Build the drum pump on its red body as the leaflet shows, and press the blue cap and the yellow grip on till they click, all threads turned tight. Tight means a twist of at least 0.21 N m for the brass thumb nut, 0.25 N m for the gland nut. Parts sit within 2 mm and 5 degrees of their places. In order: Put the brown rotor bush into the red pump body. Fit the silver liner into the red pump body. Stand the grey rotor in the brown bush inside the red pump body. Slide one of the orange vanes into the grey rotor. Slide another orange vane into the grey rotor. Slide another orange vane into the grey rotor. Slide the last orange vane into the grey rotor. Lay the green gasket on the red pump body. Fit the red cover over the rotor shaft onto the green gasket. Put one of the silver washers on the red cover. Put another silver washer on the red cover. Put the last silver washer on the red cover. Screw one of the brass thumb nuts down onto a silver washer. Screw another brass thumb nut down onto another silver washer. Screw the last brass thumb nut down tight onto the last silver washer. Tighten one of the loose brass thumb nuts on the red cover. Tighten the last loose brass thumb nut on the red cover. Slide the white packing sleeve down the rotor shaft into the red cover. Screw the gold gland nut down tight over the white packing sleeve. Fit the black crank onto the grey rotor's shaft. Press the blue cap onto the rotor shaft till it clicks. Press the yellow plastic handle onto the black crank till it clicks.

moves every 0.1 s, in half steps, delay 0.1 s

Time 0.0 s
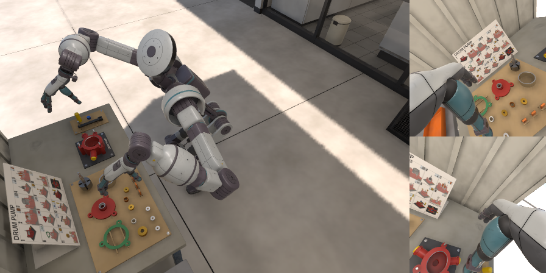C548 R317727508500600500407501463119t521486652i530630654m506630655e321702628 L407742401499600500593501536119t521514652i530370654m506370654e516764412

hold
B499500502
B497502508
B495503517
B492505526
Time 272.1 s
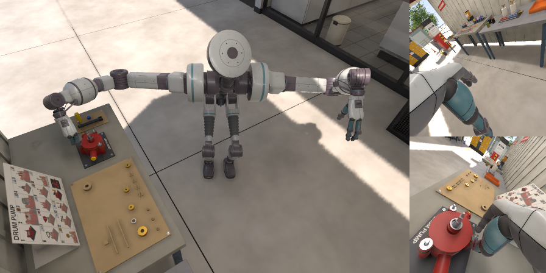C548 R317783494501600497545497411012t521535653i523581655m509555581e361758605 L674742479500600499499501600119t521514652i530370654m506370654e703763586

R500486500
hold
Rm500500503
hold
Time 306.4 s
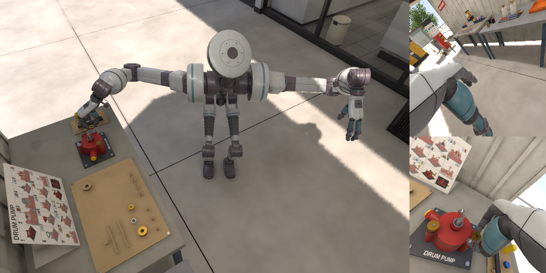C548 R332776520495600498407495463010t522537653i523580654m509555579e374767636 L674742479500600499499501600119t521514652i530370654m506370654e703763586

R502510500
R500510500
R500510500
R500512500
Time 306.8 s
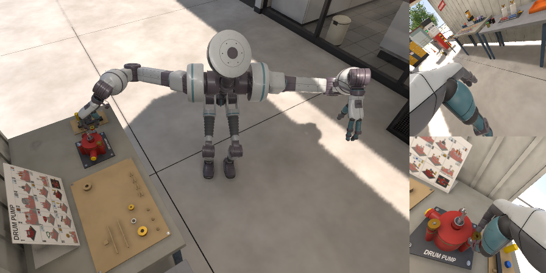C548 R332778520495600498407494463010t522537653i523580654m509555579e375767637 L674742479500600499499501600119t521514652i530370654m506370654e703763586

R500510500
R500510500
R500510500
R500510500
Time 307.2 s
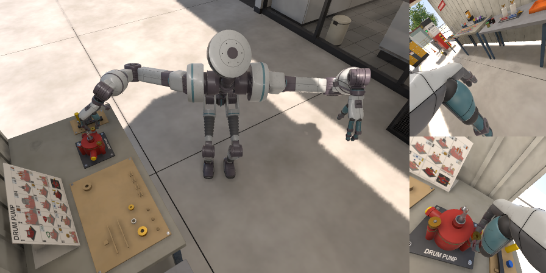C548 R332781520495600498407494463010t522537653i523580654m509555579e375768638 L674742479500600499499501600119t521514652i530370654m506370654e703763586

hold
hold
hold
R504500503500500498500t500504499i500496499
R507502505t500499500i500499500
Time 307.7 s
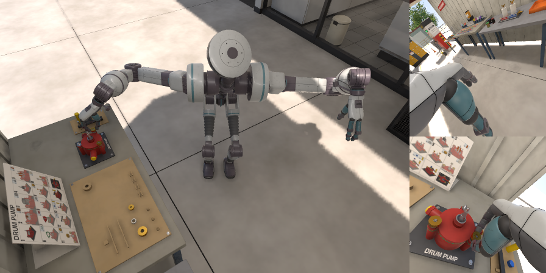C548 R332782520495600498407495463010t522537653i523580654m509555579e375768638 L674742479500600499499501600119t521514652i530370654m506370654e703763586

R511502506i500499500
R513502508t500498500i500499499
R509502518t500498500i500498499
R506502527t500498500e515502523
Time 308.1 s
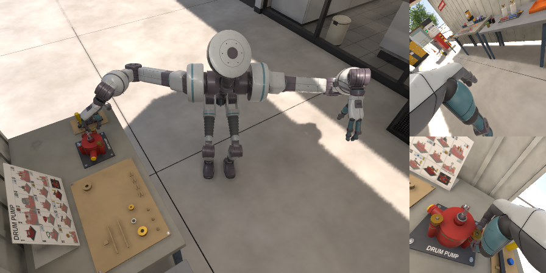C548 R334782521495600498407495463015t522536653i522588655m509555579e376769639 L674742479500600499499501600119t521514652i530370654m506370654e703763586

R511502530t500497500i501494499e516498525
R518502527i501493499e516506523
R524500516i501492498e512506516
R528500505500498498500
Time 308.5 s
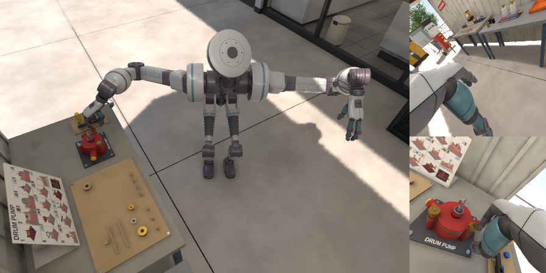C548 R336782527495600498407495463017t522534652i522586655m509555579e379770644 L674742479500600499499501600119t521514652i530370654m506370654e703763586

R529500495i501495499
R527498486
R522500477
R515502472i500501500
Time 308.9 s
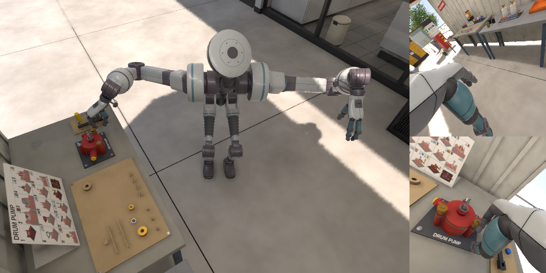C548 R342782526496600498407495463014t522533653i523580653m509555579e380770645 L674742479500600499499501600119t521514652i530370654m506370654e703763586

R503502470i499503501
R494500473t500498500i499504501m500499505
R485500477i499505501
R479502482i499506501
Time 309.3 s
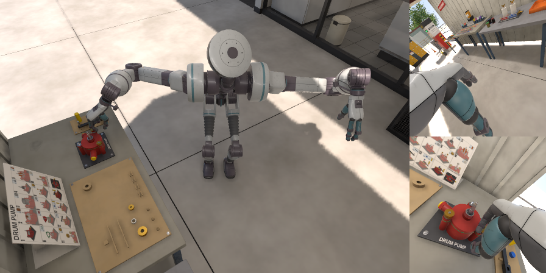C548 R342782520496600498407496462014t522532653i523580654m509554581e376769639 L674742479500600499499501600119t521514652i530370654m506370654e703763586

R471502493i499507502
R469502505i498509502
R471500517
R473502528i497508501e511500518
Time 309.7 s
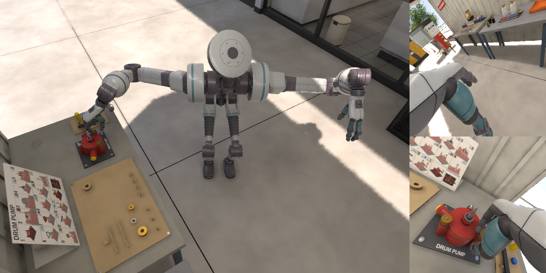C548 R337782518496600498408496461017t521531653i524584655m509554584e375768637 L674743479500600499499501600119t521514652i530370654m506370654e703763586

R482502536e516502527
R496500536i499497499e518506527
R507498530i500495499e516508523
R515500523i500494499e515502523
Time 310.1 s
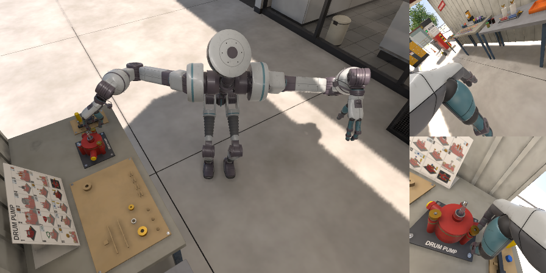C548 R334782525496600498407496462021t521531652i522591655m509554584e378769642 L674742479500600499499501600119t521514652i530370654m506370654e703763586

R522502516i500494499e512504516
R527500509i500493499
R527500496i500493499
R527500484i500494499
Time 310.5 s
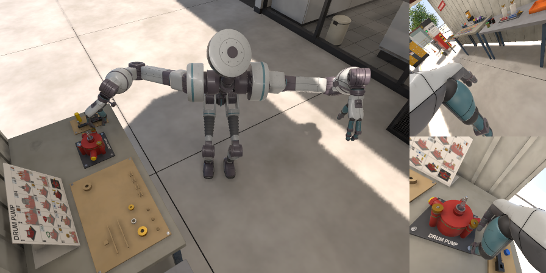C548 R339783528496600498407496463019t521531653i522587655m509554584e380770645 L674742479500600499499501600119t521514652i530370654m506370654e703762586

R522500475i500495499
R515502470
R503502468i499501500
R493500470
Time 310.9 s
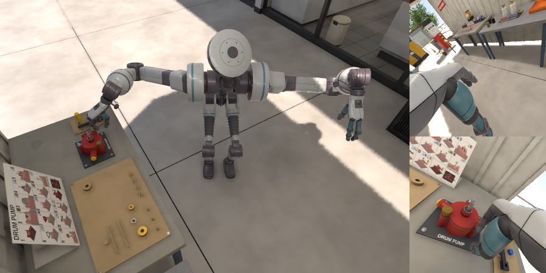C548 R343783523496600498407496463016t521531653i523580654m509554584e378770642 L674742479500600499499501600119t521514652i530370654m506370654e703763586

R485500477i499503500
R478500484i499504501
R473500493i498506501
R469502505i498508502
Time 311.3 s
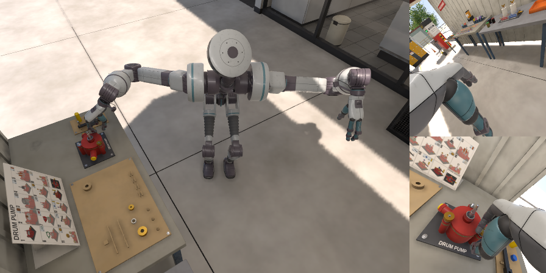C548 R340782518496600498408496462014t521531653i524577653m509554584e375768637 L674742479500600499499501600119t521514652i530370654m506370654e703763586

R471502517i498510502e506494511
R473502528i497512502e511496520
R479502539i497509501e516506525
R491502541i498500500
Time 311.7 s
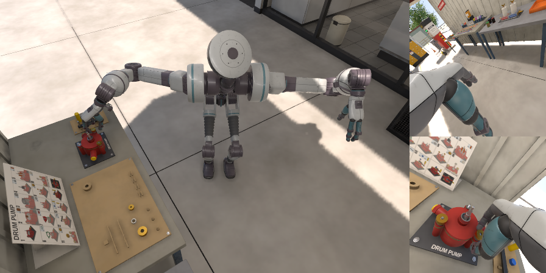C548 R335783520496600498408496462021t521531653i522591655m509554584e376768639 L674743478500600499499501600119t521514652i530370654m506370654e703763586

R507500532i499496500
R516500523i499495499
R522500514i500495499
R525500506i500493499
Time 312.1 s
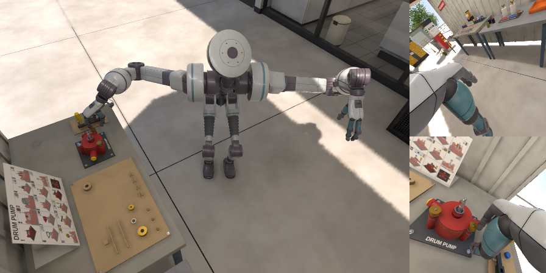C548 R336783527496600498407496463021t521531653i522590655m509554584e380770644 L674742479500600499499501600119t521514652i530370654m506370654e703763586

R527500496i500493499
R527500486i500493499
R522500475i500495499
R515502468i500498499
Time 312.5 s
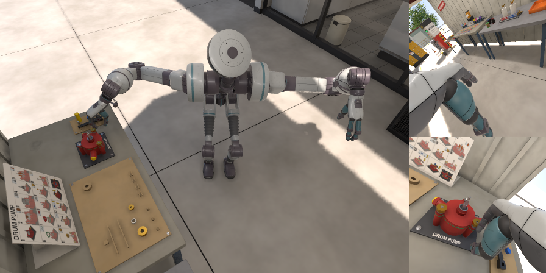C548 R342782526496600498407495463017t521531653i523582654m509554584e380771645 L674742479500600499499501600119t521514652i530370654m506370654e703763586

R503502468
R494502473i499502500
R485500477500500500500i499503501
R479500482i499505501e490486488
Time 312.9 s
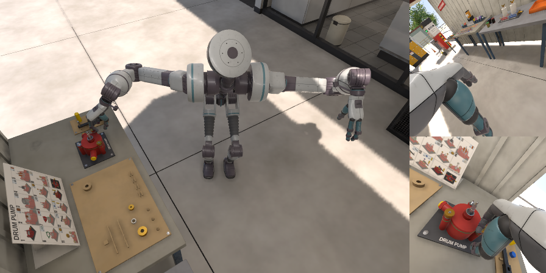C548 R342783520496600498407496462015t521531653i523579653m509554584e376769639 L674742479500600499499501600119t521514652i530370654m506370654e703763586

R473502493i498507501e496490497
R469502505i498508502
R469502517i498510502
R471500528i497511502
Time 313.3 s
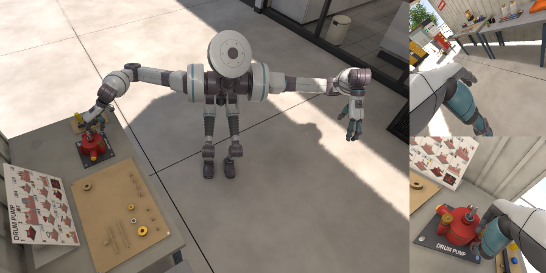C548 R338783517496600498408496461015t521531653i524579654m509554584e375767637 L675743479500600499499501600119t521514652i530370654m506370654e703763586

R480502537i497507501
R492502537
R501500520i499497499
Ri500496499
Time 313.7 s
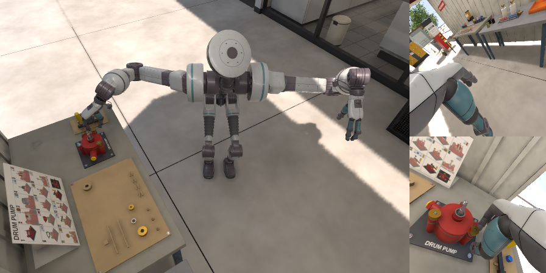C548 R334783525496600498407496463021t521531652i522590656m509554584e378769642 L674742479500600499499501600119t521514652i530370654m506370654e703763586

Ri500495499
R500500500i500494499
R504498503i501493499
R511500508i501493499
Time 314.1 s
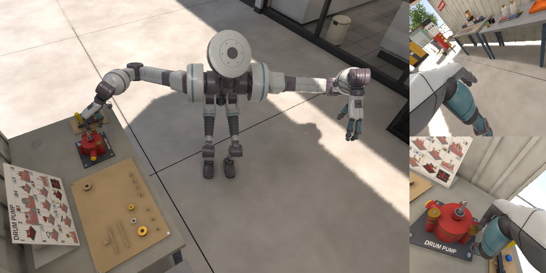C548 R334783525496600498407496463020t521531653i522588655m509554584e378769642 L674742479500600499499501600119t521514652i530370654m506370654e703763586

R518500513i501492499
R526498512i501491499
R531498507i501490499
R531500495i501491498
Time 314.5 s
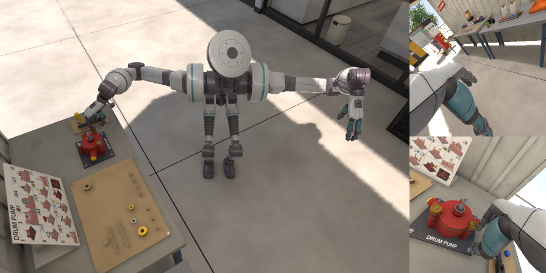C548 R337783528496600498407495463019t521531653i522586655m509554584e380770645 L674742479500600499499501600119t521514652i530370654m506370654e703763586

R529500485i501494499
R520500477e488490484
R512502474i499503501m500500503e485486479
R503502472t500500501i499506501m500499504e484486477
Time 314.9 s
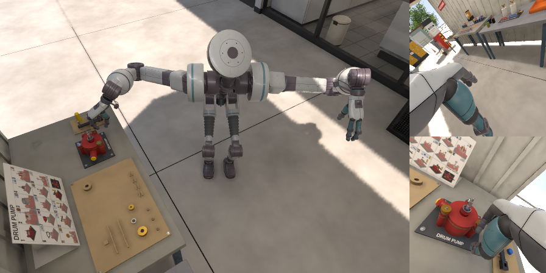C548 R343783524496600498407495463015t521531653i524578654m509554584e379770643 L674742479500600499499501600119t521514652i530370654m506370654e703763586

R494500473m500498505
R485498477i499506501m500499504
R479500482i499506501m500500503
R473502493i499507501
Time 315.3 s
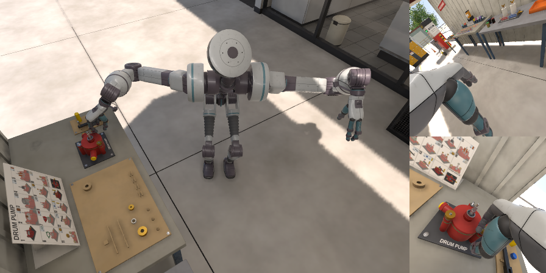C548 R341783518496600499407496462015t521531653i523581654m509553589e376768638 L674742479500600499499501600119t521514652i530370654m506370654e703763586

R471502505i499507501m500501501
R471500515i499507501m500501501
R475500526
R484502534i498502500
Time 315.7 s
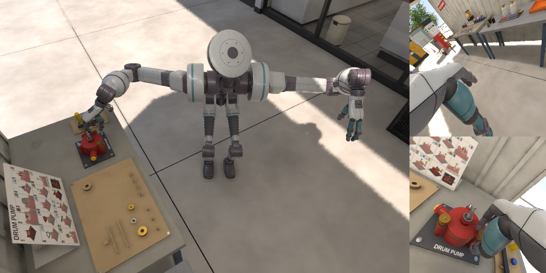C548 R336783519496600498408496462020t521531654i523590656m509554591e375768638 L674742479500600499499501600119t521514652i530370654m506370654e703763586

R494500536i498497499
R505500531i499494499
R516500525i500493499
R524500516i500492499e511498518
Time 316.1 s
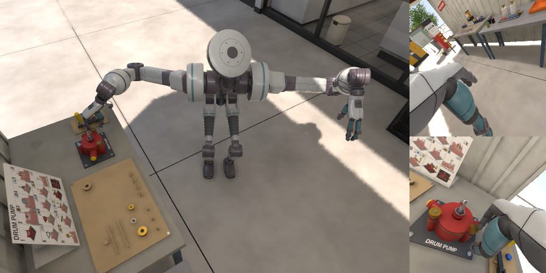C548 R335783526496600498407496463021t521531654i522591655m509554591e379770643 L674742479500600499499501600119t521514652i530370654m506370654e703763586

R527500507i500492499
R529500497i501490499
R529500485i500493499
R522500475
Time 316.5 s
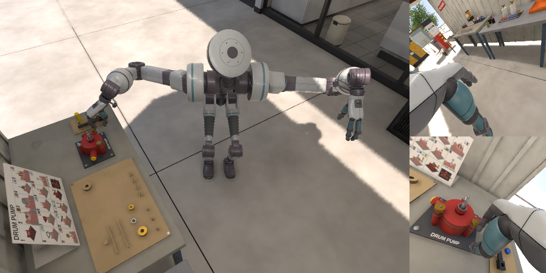C548 R340783527496600498407495463018t521531654i523584655m509554591e380770645 L674742479500600499499501600119t521514652i530370654m506370654e703763586

R515500470
R503502470i499502500
R495502471i499503500
R485500477i499504501
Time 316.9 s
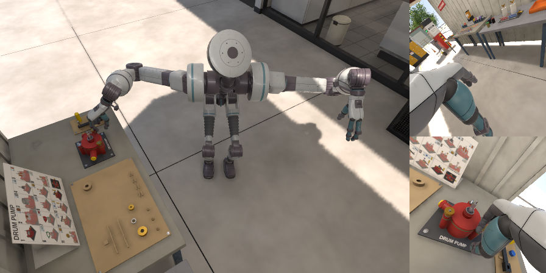C548 R343783521496600498407496463016t521531654i523580654m509554591e377769641 L674742479500600499499501600119t521514652i530370654m506370654e703763586

R478500484i499505501
R472500495
R471500505i499507501
R471502515i498507501e506498511
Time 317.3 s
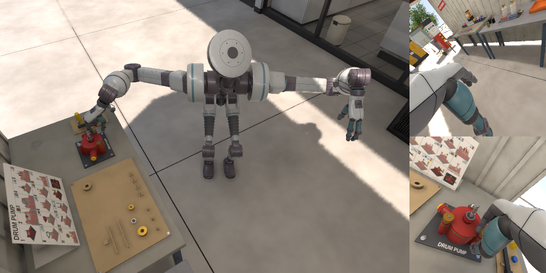C548 R339783518496600498408496462016t521531654i524581654m509554591e375768637 L674742479500600499499501600119t521514652i530370654m506370654e703763586

R475502526i498508501e511500518
R484502536i498503500e516506525
R494500536i499498499e517504529
R507500532i499495499e516506523
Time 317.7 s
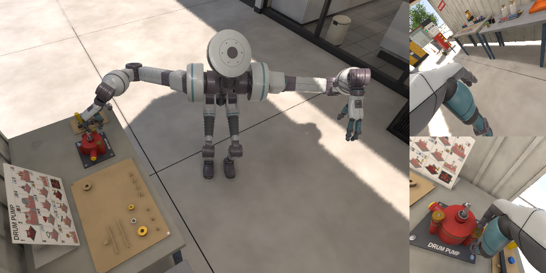C548 R334783523496600498407496462022t521531654i522592656m509554591e377769640 L674742479500600499499501600119t521514652i530370654m506370654e703763586

R516500525i500494499
R522500516i500493499
R527500507i500492499
R531500497i501491499
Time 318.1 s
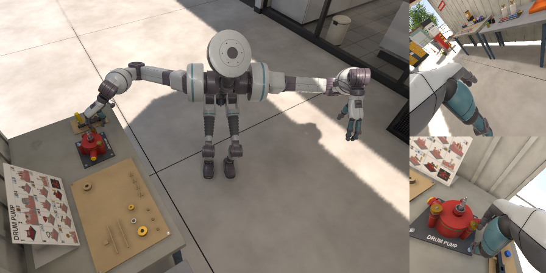C548 R337783527496600498407495463021t521531654i522591655m509554591e380770645 L674742479500600499499501600119t521514652i530370654m506370654e703763586

R529500485i500491499
R522500475
R515500468i500498500
R503502470i499501500
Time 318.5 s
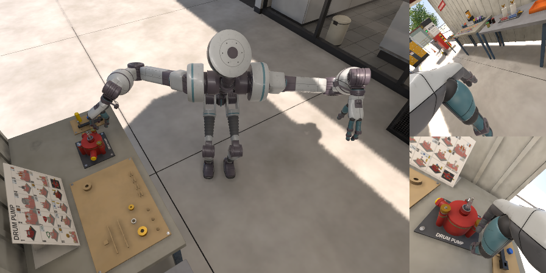C548 R343783524496600498407495463016t521531654i523580654m509554591e379770643 L674742479500600499499501600119t521514652i530370654m506370654e703763586

R494502473i499503500m499500501
R485500479i499504501
R478500484i499505501e490490484
R473500493i499506501e496490497
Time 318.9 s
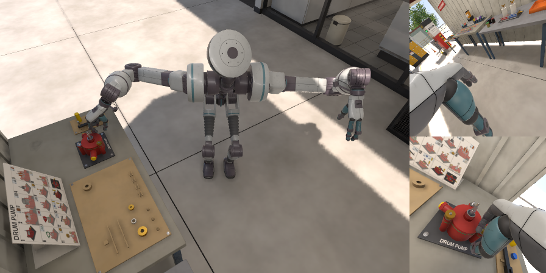C548 R341783518496600498407496462015t521531654i523580654m508554592e376769638 L674742479500600499499501600119t521514652i530370654m506370654e703763586

R471500503i499508501
R471502515i498508501
R475502526i498508501
R484500534i498504500
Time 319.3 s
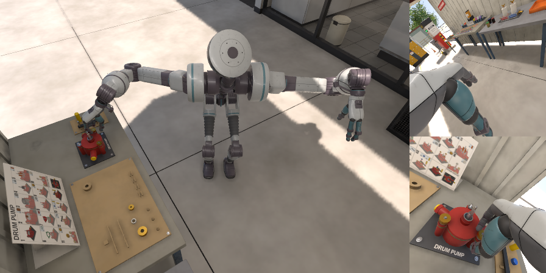C548 R336783519496600498408496462020t521531654i523589655m508554592e375768638 L674743479500600499499501600119t521514652i530370654m506370654e703763586

R494500536i498498500
R507500532i499495499
R516500525i500494499
R522500516i500492499
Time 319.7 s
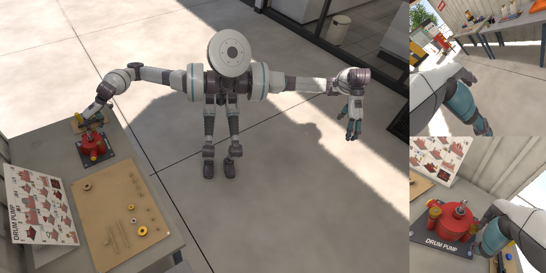C548 R335783526496600498407495463022t521531654i521592655m508554592e379770643 L674742479500600499499501600119t521514652i530370654m506370654e703763586

R525500508i500491499
R520500503i500490499
Ri500491499
Ri500496499
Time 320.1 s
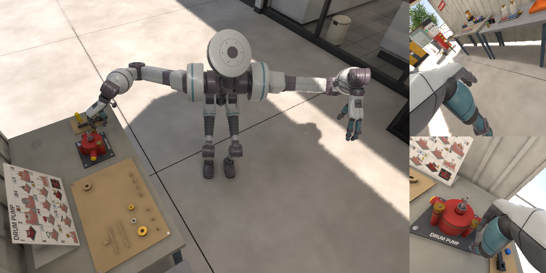C548 R339783528496600498407495463018t521531654i523584655m508554592e381771645 L674742479500600499499501600119t521514652i530370654m506370654e703763586

hold
R500498498t500499500i499500500
R500482498t500498500i499503500
R500462498i499504500e490488488
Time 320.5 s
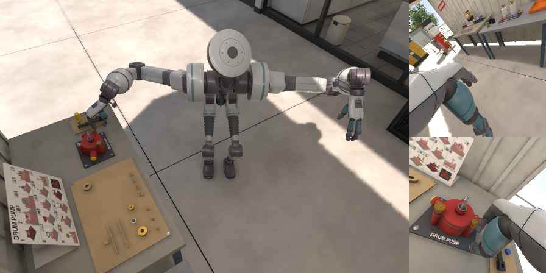C548 R339783527496600498407496463017t521531654i523582654m508554592e380771645 L674742479500600499499501600119t521514652i530370654m506370654e703763586

R503444492i498505500e482482477
R506440487500498500500i499503501e478480472
R512460478502494500500
R515486468502490500500i500501500m500500501
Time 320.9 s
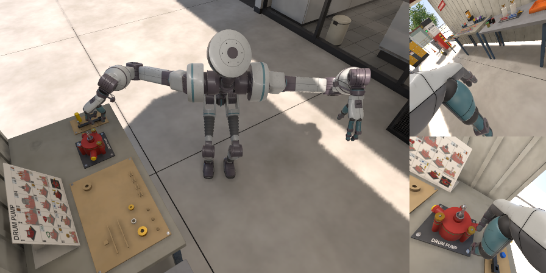C548 R340771525496600498408495461021t521529654i522587655m508554592e377768641 L674742479500600499499501600119t521514652i530370654m506370654e703763586

R527504450500484500500
R536514431500478500500
R543516414500476500500e472484449
R546518406500476500500e471480444
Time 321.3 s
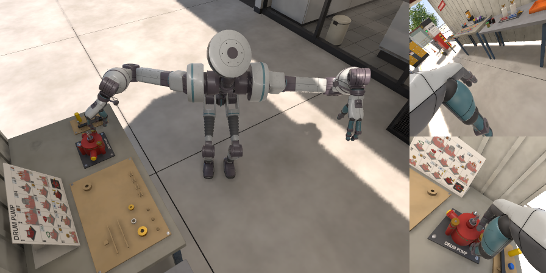C548 R347773513496600498414496449021t521529654i522587655m508554593e373766634 L674742479500600499499501600119t521514652i530370654m506370654e703763586

R548518405498476500500e472482439
R550516405498476500500e472480435
R550518407498474500500e476482437
R548516405498474500500
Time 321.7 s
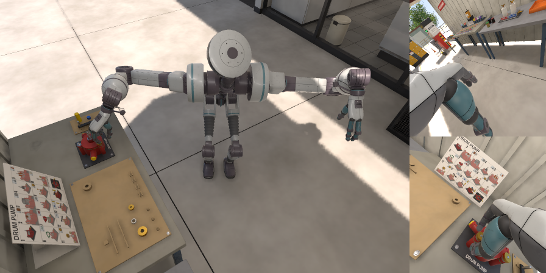C548 R357776491496600498425496434021t521529654i523587655m508554593e366761620 L674742479500600499499501600119t521514652i530370654m506370654e703763586

R548520407498474500500
R548520405498474500500
R548518405498474500500
R548518405498474500500
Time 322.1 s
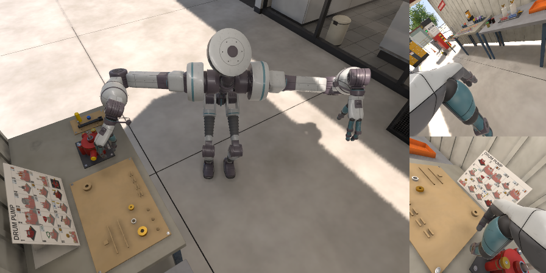C548 R368780471497600497439496421021t521529654i523587655m508554593e361757604 L674742479500600499499501600119t521514652i530370654m506370654e703762587

R548518405498474500500
R548518405498474500500
R546518404498474500500
R546518404498476500500
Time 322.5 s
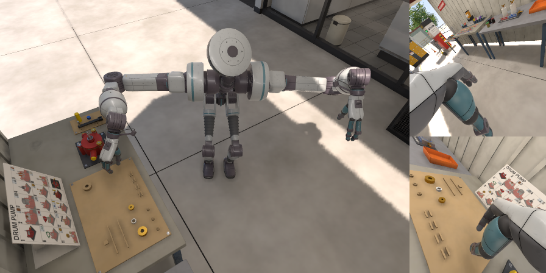C548 R378784450498600497456496410021t521529654i523587655m508554593e358751586 L674742479500600499499501600119t521514652i530370654m506370654e703762587

R548518405498476500500e502482415
R548518405498474500500e506484414
R546518406498474500500e510482413
R546514406498474500500e514484413 Le500500500
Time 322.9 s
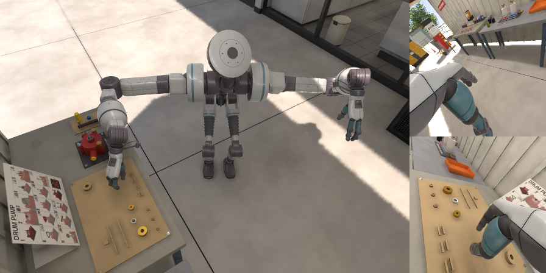C548 R389788428498600497474496404021t521529654i523587655m508554593e359746567 L674742479500600499499501600119t521514652i530370654m506370654e703763586

R545516410498476500500
R542518418498478498500
R531510436498482500500
R519508459498488500500
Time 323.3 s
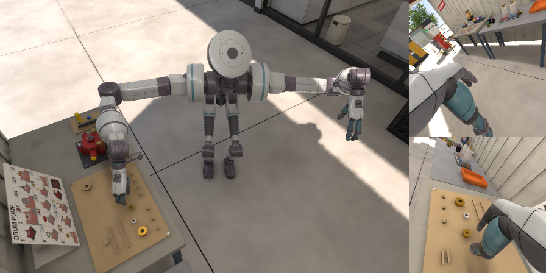C548 R399792410500600497491497400021t521529654i523587655m508554593e362742548 L674742479500600499499501600119t521514652i530370654m506370654e703763586

R507504481
hold
R498500500
hold
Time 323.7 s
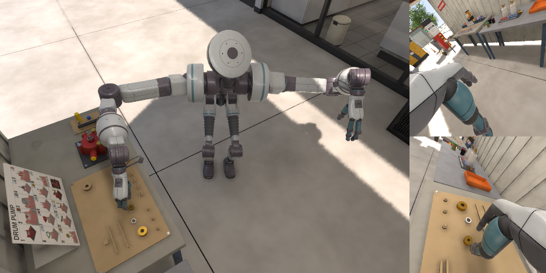C548 R400792406500600496495496400021t521529654i522587655m508554593e364741542 L674742479500600499499501600119t521514652i530370654m506370654e703763586

hold
hold
R506514499
R511528498
R509536495
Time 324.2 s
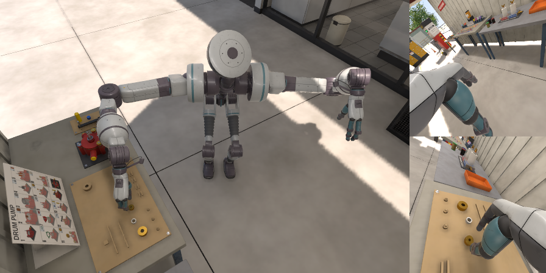C548 R401795406500600496495496400021t521529654i523587655m508554593e364741542 L674742479500600499499501600119t521514652i530370654m506370654e703763586

R507538497e503514496
R502534498
R500526502
R500514502
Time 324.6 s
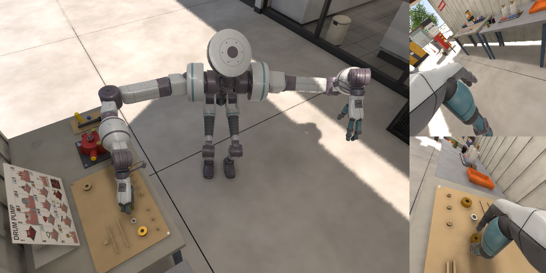C548 R402802405500600496495496400021t521529654i523587655m508554593e364743541 L674742479500600499499501600119t521514652i530370654m506370654e703762586

R500504500
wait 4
Rt500505500i500497500
Rt500506500i500496500
Ri500496500
